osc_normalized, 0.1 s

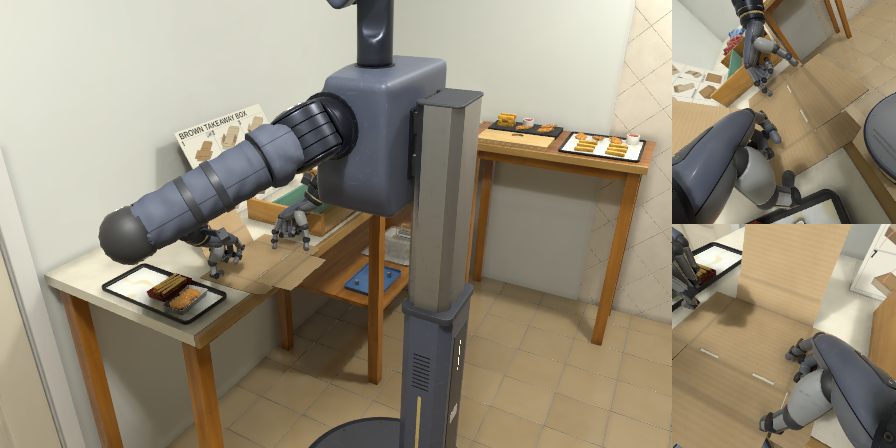R 350 -94 883, -19 45 -87, 98 13 -15, 57, tips 15 -2 124, 15 96 125, 6 43 74, -10 40 66, -22 39 59. L 384 118 900, 1 -8 -100, -3 100 -8, 24, tips 16 -20 107, 16 -75 108, 6 -44 74, -10 -40 66, -22 -39 60. Base. Camera -468 1006 1591, 47 -77 -43, -86 -51 -2

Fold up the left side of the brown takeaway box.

[0.000, 0.000, 0.000, 0.000, 0.000, 0.000, -0.18, 0.000, 0.000, 0.000, 0.000, 0.000, 0.000, 0.000, 0.000, 0.000, 0.000, 0.000, 0.000, 0.000, 0.000, 0.000, 0.001, -0.007, -0.026, 0.000, 0.000, 0.000, 0.50, 0.000, 0.000, 0.000, 0.000, 0.000, 0.000, 0.000, 0.000, 0.000, 0.000, 0.000, 0.000, 0.000, 0.000, 0.000, 0.000, 0.000, 0.000]
